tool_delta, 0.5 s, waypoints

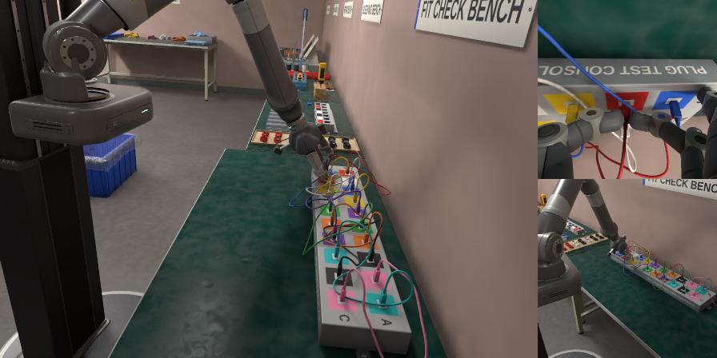R 201 456 1140, 54 84 8, 4 -12 99, 5, tips 0 -16 158, 30 96 176, 0 12 159, -30 96 176. Base. Camera 1280, 2 39 92, 100 -6 0

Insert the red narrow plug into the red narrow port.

R511503516494500499495t500523484i500499501m500467475r500499500 B500500500
